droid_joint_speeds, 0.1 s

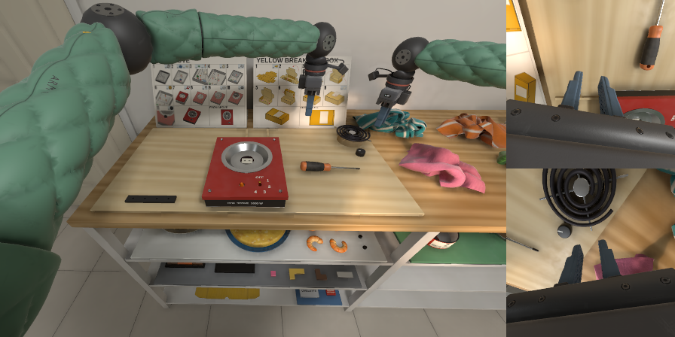R joints 113 59 -111 96 101 -87 -10, 799 -441 129, -1 0 -100, 71 -71 -1, 25. L joints 107 7 -101 77 109 -84 -35, 820 -188 161, -2 -3 -100, -97 23 1, 25. Torso joints 589. Base. Camera 149 -5 475, 75 2 -66, 2 -100 0

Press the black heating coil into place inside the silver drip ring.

[0.00, 0.01, 0.00, 0.00, -0.01, 0.00, -0.01, 0.78, -0.18, -0.55, 0.03, -0.86, -0.12, -0.11, -1.07, 0.77, 0.007, 0.000, 0.000, 0.00]
